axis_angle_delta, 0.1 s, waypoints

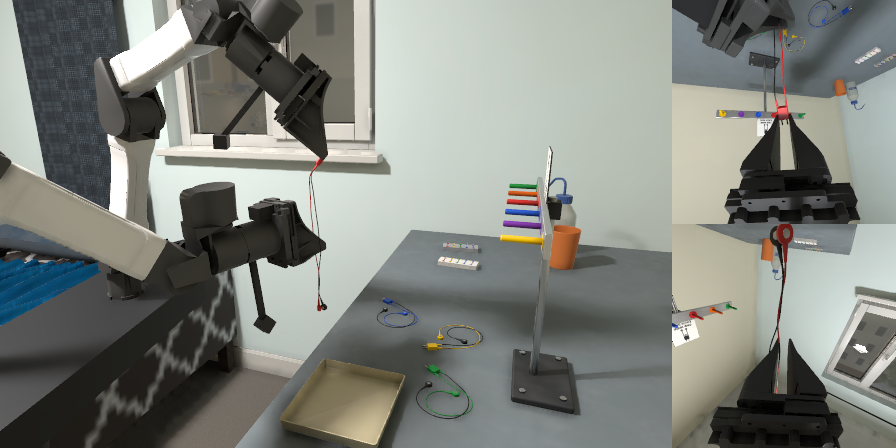R 484 244 201, 57 82 5, -82 58 -5, 12. L 495 236 358, 72 18 -67, -26 97 -2, 13. Camera 670 -456 446, -21 94 -28, 98 21 -2

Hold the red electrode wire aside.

right position: 0.0 -0.1 -0.6; rotation: -0.80 0.59 -0.08 1.3
left position: -0.5 -0.3 3.3; rotation: 0.22 -0.90 -0.38 6.0; gripper: 1.1
